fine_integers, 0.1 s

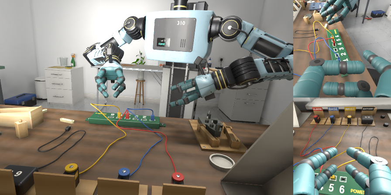R 469 -82 854, 70 47 -53, 53 -85 -5, 16, tips 19 -16 131, 19 16 131, -19 14 131, -19 -18 131. L 377 115 852, 14 -88 -46, -99 -16 1, 8, tips 19 45 131, 19 20 93, -19 -44 131, -19 -20 93. Base. Camera 935 287 1002, -86 -42 -27, -45 89 6
46886,-8198,85356,-24197,-6531,-13133,1581,1857,-1631,13111,1857,1570,13129,-1857,1376,13116,-1857,-1796,13110,37676,11534,85167,16916,-14384,10264,845,1857,4469,13105,1857,2004,9349,-1857,-4406,13100,-1857,-2006,9348,0,0,0

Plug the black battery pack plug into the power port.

49703,-9245,86957,-25957,-7218,-10375,1610,1857,-1580,13114,1857,1590,13137,-1857,1364,13036,-1857,-1790,13116,37692,11553,85147,16912,-14382,10257,837,1857,4465,13104,1857,2003,9339,-1857,-4318,13182,-1857,-1996,9362,10,-1,-3
